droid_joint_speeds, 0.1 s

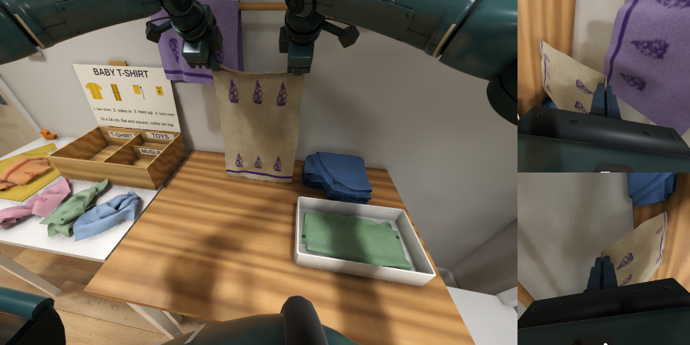R joints 114 2 -93 55 73 -75 -33, 668 11 1181, 72 -1 -69, -69 0 -72, 2. L joints 120 37 -104 77 81 -64 -46, 667 228 1183, 73 0 -68, 68 0 73, 2. Torso joints 362. Base. Head 10 40. Camera 113 15 1300, 76 13 -64, 17 -99 0

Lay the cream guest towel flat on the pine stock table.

[0.03, 0.19, -0.08, 0.53, 0.08, -0.13, 0.30, 1.00, 0.01, 0.23, -0.02, 0.48, -0.02, -0.12, 0.24, 1.00, -0.003, 0.000, 0.000, 0.00, 0.00, 0.00]
